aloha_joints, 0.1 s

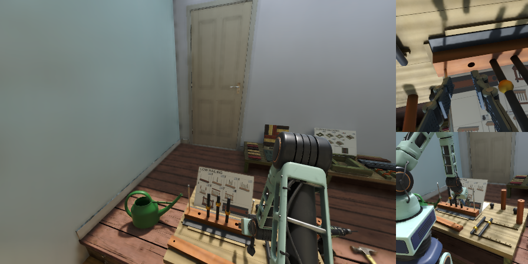R joints 32 40 4 135 -15 -31 1, 474 -186 344, 58 -13 -81, 25 97 3, 36. Torso joints 459. Base. Camera 13 124 1066, 93 -11 -34, -12 -99 0
[0.551, 0.704, 0.064, 2.362, -0.260, -0.548, 0.009, 0.26, 0.459, 0.000, 0.000, 0.000]

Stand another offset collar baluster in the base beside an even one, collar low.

[0.584, 0.685, 0.075, 2.275, -0.285, -0.278, 0.049, 0.26, 0.459, 0.000, 0.000, 0.001]
